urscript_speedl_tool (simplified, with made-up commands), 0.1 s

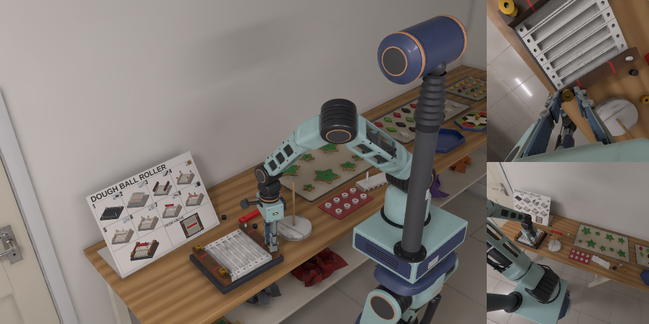R 23 1129 1323, -1 100 0, -32 0 95, 32. Base. Camera 1210, -3 52 85, 100 6 0

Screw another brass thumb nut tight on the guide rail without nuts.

speedl(in_tool([0.000, 0.000, 0.000, 0.00, 0.00, 0.00]), a=5)
rq_move(187)
set_base([0.000, 0.000, 0.00])
